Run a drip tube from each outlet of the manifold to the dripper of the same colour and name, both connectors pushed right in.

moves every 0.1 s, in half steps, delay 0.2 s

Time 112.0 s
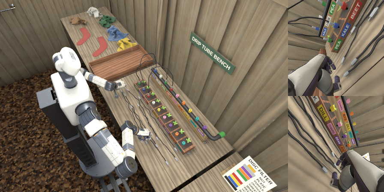C552 R500835396524588460590495543011t518528607i517566608m506543574r490541566l479539560e471766326 L441835525482588543412505453011t517471607i517434608m507457574r490460566l479461560e356797537

hold
R500524500498502499500 L499524502500504500500
R501546503498504499500e502524517 L499546502500506500500
R499556502 L498556504500506500500
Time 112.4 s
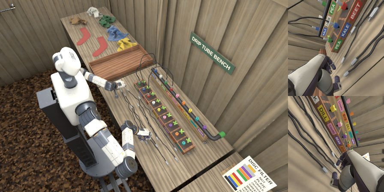C552 R500835397524588460590494543011t518528607i517566608m506543574r490541566l479539560e471766326 L441835525482588543412505454011t517471607i517434608m507457574r490460566l479461560e356797537

R501550503500502500500 L501550503501504498500
R499542502 L499540502
R500530500 L498530499500502500500
R500514500 L500516500
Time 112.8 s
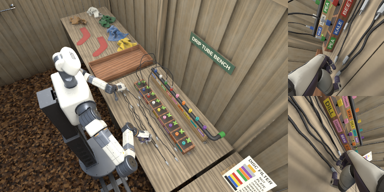C552 R500846397524588459591495541011t518528607i517566608m506543574r490541566l479539560e471771329 L441846526484588544410505457011t517471607i517434608m507457574r490460566l479461560e354797536

R500506500
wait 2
R501502498t501503501i501495500 Lt501496500i501505500
L501502503
Rt501503500i501494499 Lt501496500i501505500
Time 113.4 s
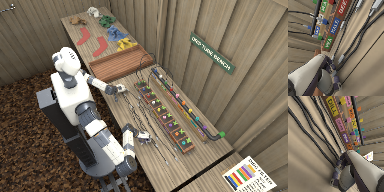C552 R500849397524588459591495541011t517529606i517566608m506543574r490541566l479539560e471773330 L440849526484588544410505458011t517471606i517434608m507457574r490460566l479461560e353798535

Rt501503500i501494500 L502502501i500505500
Ri500495500 Li500505500
Rt500502500i500495500 L500502500t500498500i500505500
Rt501498500i500499500 Lt501497498i501505497
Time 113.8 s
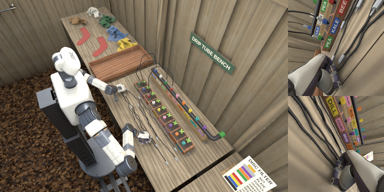C552 R500849397524588459591495541005t517532606i519560608m506543574r490541566l479539560e471773330 L441849526484588544410505458004t517467606i518440608m507457574r490460566l479461560e353798535

Rt502509495i502490494m500500498r500500499l500500498 Lt502486492i503514491m500500498r500500498l500499498
R499504497t503520488i504482487m501500497r500500497l501500497 Lt503477485i505521483m500500497r500500497l501500497
Rt504527482i506477481m501500497 Lt503479487i505519486m500500497r500500497l501499497
R501498498t504526483m500500497r500500497l501501497 L500498500t503478486i505521484m500500497r500500497l501499497
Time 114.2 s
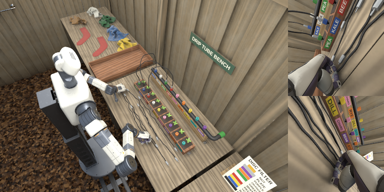C552 R500849397524588459591495541002t517533606i519557607m506543574r490540566l479539559e471773330 L441849526484588544410505457002t518466606i519443608m507457573r490460566l478461559e353798535

R500482500t504526484i506475481m500500497r500500497 L501480498t503476484i505523482m500500497r500500497e506496510
R500460504502500501500t503523486i505476482m500500497l501500498 L503460499m500500497r500500497l500500498e506490515
R502438517509500500500t503519489i505479486m500500497r500500497l500500498 L504436505495498493500t502480487i504519486m500500497r500500497l500500498e498482520
R506424531518500501500t502515492i504482488m500500497l500500498 L504422514488498484500t501484490i503516489m500500497l500500498e485472528
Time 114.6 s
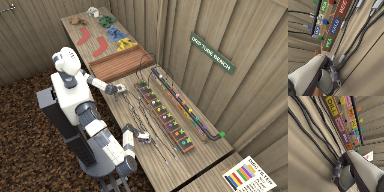C552 R500848397524588459591495541000t518536604i519557607m506543570r490540562l479540556e471773330 L440848526484588544410505457001t518466606i518443608m507456569r490460562l479460555e354798536

R508420552530498503500t502511494i503486491m500500497r500501497l500500498 L506414526479496472500t501489492i502512492m500500497r500499497l500499498
R513422568540496506500t501511495m500500497r500501497l500501498 L509414537470494463500t501489493i502512493m500500497l500499498
R513428580549496506500m500500497l500501498 L509424537466492459500m500500497r500499498l500499498
R512434579553498504500 L512436529466492459500
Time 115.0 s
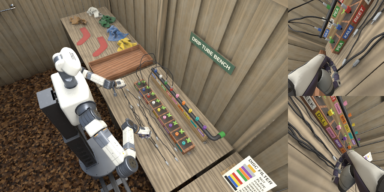C552 R501834403523593470591491541000t518535605i518557608m507543566r490541559l479540553e472767327 L442833528493593537411511455001t518465606i520443608m507456565r490460559l479460553e351792541

R507444575555502503500m500501499r499501499l500501499e504488497 L513448518467492459500t501491496m500499499r500499499l500499499
R506452572555504503500 L515454515468490458500
R502458572555504503500 L516460513467488457500
R500460571555506503500 L516464509467488457500t503491495m500499500r499498499e459478496
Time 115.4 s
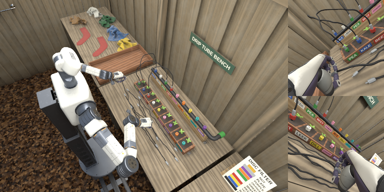C552 R503820421520598505591479536000t517535606i518556608m507543563r490541556l478541551e473764326 L445819534520597514419524446000t517465605i522443608m507456563r490459557l478458551e339780548

R496462571555510503500 L519466503468486458500
R493466571554512505500 L520466497467484459500
R491468570553514504500 L522468494466484461500t503489495i499513491
R490468569553516504500 L522470489466482461500t503491496i499511492
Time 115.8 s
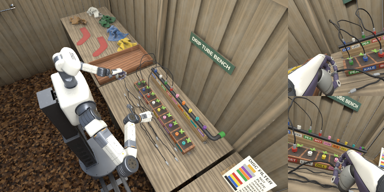C552 R503811437519589542593470521000t517535606i518556608m507544563r490542556l478541551e473768328 L450811535548587495434533433000t517464605i522443608m507455562r490457556l478458551e331776547

R484470562551518507500e481568544 L522472480468480462500
R480472553548520508500e478566545 L522472473469478465500i498511492
R481478540539518508500 L519476469474480472500
R484484530530516507500 L517482473480484478500
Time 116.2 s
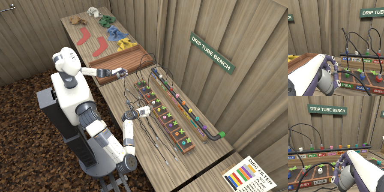C552 R501804453522568569595470499000t517535606i518556608m507544563r490542556l478541551e470781336 L455804532572568484453531417000t517464605i524444607m507455562r490457556l478458551e328787536

R491490516516510504500 L510490482489492487500
R496496507506504501500 Lt504491496i498512492
L500500500498500499500
hold
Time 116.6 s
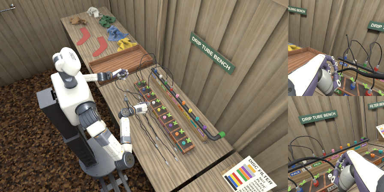C552 R498799459528553580596476483000t517535606i518556608m507544563r490542556l478541551e465791343 L459799527583553484467524409000t517464605i523444608m507455562r490457556l478458551e331800522

Lt503490495i502511493
hold
hold
B500499500
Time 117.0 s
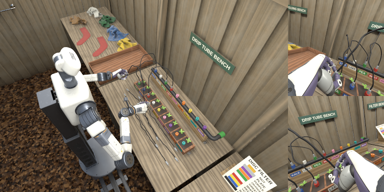C552 R498799460528553580595476483000t517535606i518556608m507544563r490542556l478541551e465792344 L459799527583553484467524409001t520466606i519443607m507455562r490457556l478458551e331800521

B500494500
B500487500
B500478500
B501469500
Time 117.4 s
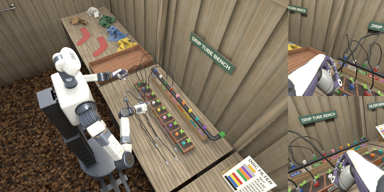C552 R498799459528553580595476483000t517535606i518556608m507544563r490542556l478541551e465792343 L459799526583553484467524409001t521466606i520443607m507455562r490457556l478458551e331800521

B501460500
B501453501
B501447501
B501441501
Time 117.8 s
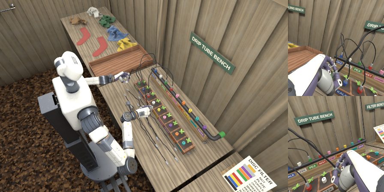C552 R504799449528553580595476483000t517535606i518556608m507544563r490542556l478541551e471792332 L465799516583553483467524409001t521466606i520443607m507455562r490457556l478458551e337800510

B501436500
L502500496 B502432500
Lt500490494 B502429500
B501428501
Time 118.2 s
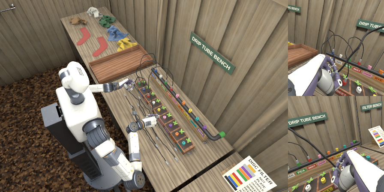C552 R516799428528553580595476483000t517535606i518556608m507544563r490542556l478541551e483792312 L477799495583553484467524409001t521466606i520443607m507455562r490457556l478458551e348800489

B501427501
B502427501
B502429500
B501431500
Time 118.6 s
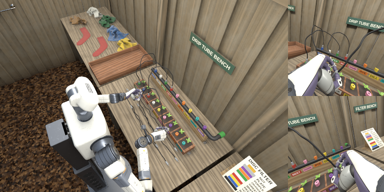C552 R531799402528553580596476483000t517535606i518556608m507544563r490542556l478541551e499792286 L492799469583553484467524409001t521465605i520443607m507455562r490457556l478458551e364800463

B501434500
B501439501
B501445501
Lt499490495 B501451500
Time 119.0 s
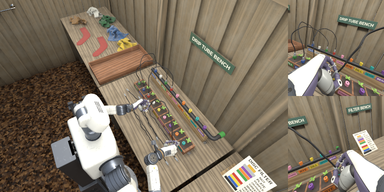C552 R546799377527553580596476483000t517535606i518556608m507544563r490542556l478541551e513792260 L507799443583553484467524409001t521465605i520443607m507455562r490457556l478458551e378800438

B501457500
B501465500
B500474500
B500482500
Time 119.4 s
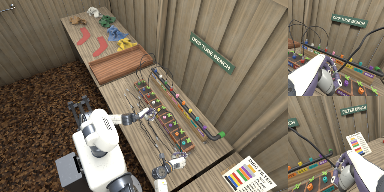C552 R556799358527553580596476483000t517535606i518556608m507544563r490542556l478541551e524792242 L518799425583553484468524408001t520465605i520443607m507455562r490457556l478458551e389800419

B500491500
hold
hold
Rt501511495i503486490m500501500r500501500
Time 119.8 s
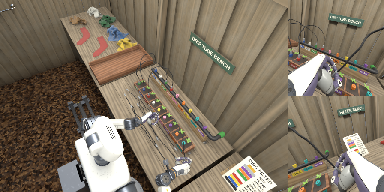C552 R560799351527553581596476483000t517535606i518556608m507544563r490542556l478541551e528792235 L522799417583553484468524408001t519465606i520443607m507455562r490457556l478458551e393800412

hold
hold
hold
hold
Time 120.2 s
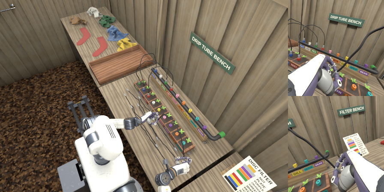C552 R560799351527553580596476483001t517535606i519556608m507545563r490543556l478541551e528792235 L521799418583553484468524408001t519465605i520443607m507455562r490457556l478458551e393800412

hold
hold
hold
hold
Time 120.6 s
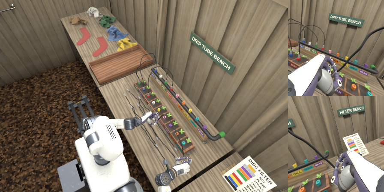C552 R560799351527553580596476483001t517535606i519556608m507545563r490543556l478541551e528792235 L521799418583553484468524408001t519465605i520443607m507455562r490457556l478458551e393800412

R498504515504502505500 L528492499493498496500
R497510530510506508500 L556482501485496494500
R499516543512508511500 L580476501480496491500
R499518547514508512500 L590474502478496490500e602532497
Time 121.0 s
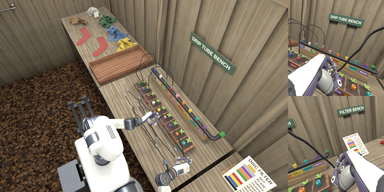C552 R560799352527552581596477482001t517535606i519556608m507545563r490543556l478541551e528792236 L523799418584552484468523408001t519465605i520443607m507455562r490457556l478458551e395801412

R497516551516510513500 L595474502478494490500e610528492
R495518554516510516500 L599474502481494489500t501487493i502514491e612522487
R497520555516510516500 L598480504482496490500t501484491i502516489e607516484
R497520555515510515500 L599484507484498491500t501481489i503518487e602508485
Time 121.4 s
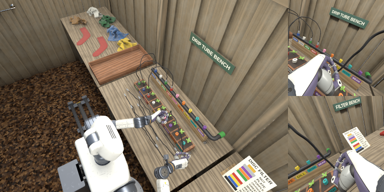C552 R560802362528546584596487475001t517535606i519556608m507545563r490543556l478541551e524801247 L541793418588543479472510404001t519465605i520443607m507455562r490457556l478458551e416808411

R498520558516510513500 L602490510489498491500t502479487i505520485e599500486
R501520560517510511500 L601496512495498493500t502477484i505522482e594492488
R510522560517508507500t502511496 L600500514497498494500t502476484i505523481e589486488
R519524556514504503500 L601502515498498495500i506523481e586480493
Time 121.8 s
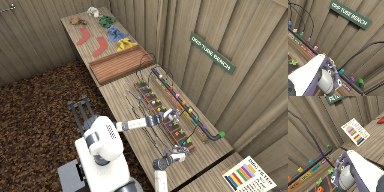C552 R559806374530540587594501467001t517535606i519556608m507545563r490543556l478541551e520807260 L563789419591535477475501403001t519465605i519443607m507455562r490457556l478458551e437810408

R523528545510502499500t503512495i503485489 L598510517498500495500e579470509
R525532534505500498500t503516492i504482486 L591518518e568464522
R520532522503500499500t503519490i505480484 L569532520e548468520
R517530514t501516492i504483487m500500499r500501499 L548542520501498498500e534480505
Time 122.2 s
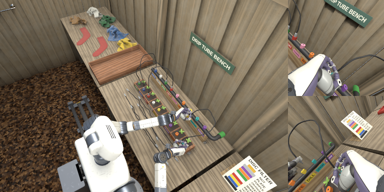C552 R563811385532532589593507464001t517534606i519556608m507545563r490543556l478541551e517810271 L584790422592530476475500403000t519464605i519443607m507455562r490457556l478458551e456805407

R514526508t501512495i503486490 L529544518
R511520506t501511495 L520534513
R506512501 L510520508t501480487i505521484
L503508504t501484491i504517488m500499498r500499498l500500499
